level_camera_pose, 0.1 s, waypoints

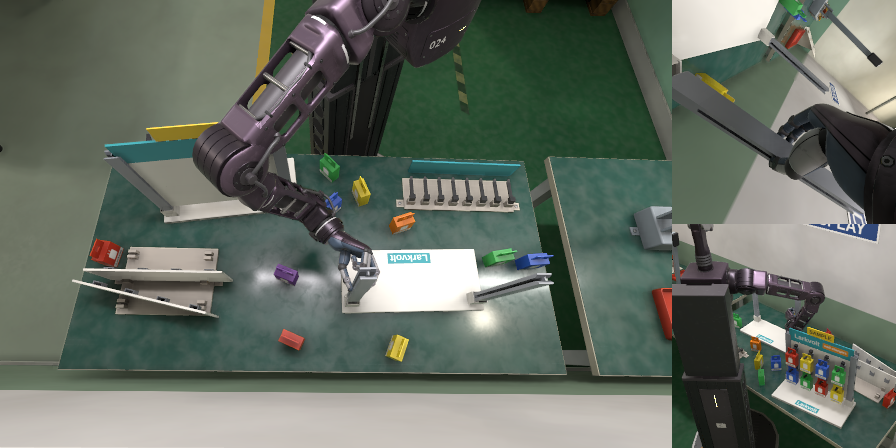R 76 712 124, 6 8 -100, 100 -5 6, 20, tips 12 23 104, 21 55 106, 4 56 105, -9 34 50, -17 32 46. Base. Camera 920, 4 94 34, 100 -4 0
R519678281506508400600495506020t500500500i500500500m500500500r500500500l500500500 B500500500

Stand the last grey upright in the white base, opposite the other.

R519680281506507400600496505005t505530487i497483494m500486494r500500499l501500500
